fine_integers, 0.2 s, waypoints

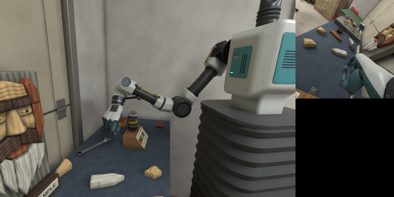R 531 -151 956, 2 -1 -100, 34 94 0, 4, tips 18 33 106, 19 60 108, 6 45 62, -10 42 56, -22 41 51. Base. Camera 494 480 1275, -17 -96 -23, -99 16 4
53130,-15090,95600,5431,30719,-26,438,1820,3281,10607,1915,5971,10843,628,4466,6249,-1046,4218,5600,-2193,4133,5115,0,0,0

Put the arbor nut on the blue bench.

55147,-11988,91432,7319,30420,20,0,1879,3917,10240,2011,5134,10324,629,4473,6250,-1068,4243,5570,-2120,4049,5174,0,13,4
